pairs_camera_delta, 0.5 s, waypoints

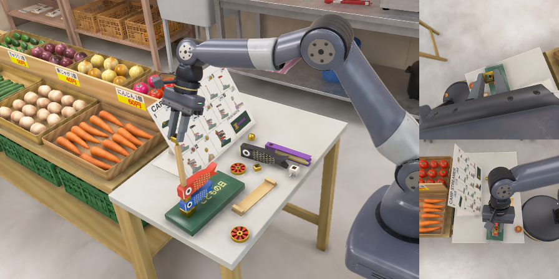R -90 -10 1102, -22 94 26, -74 -33 58, 23. Base. Camera 948, -10 -80 -59

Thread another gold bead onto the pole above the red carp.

position x=+4 y=+32 z=+23 rotation rx=+0.1 ry=+0.0 rz=+0.1 grip=-22 | base forward=+0 left=+0 turn_left=+0.0
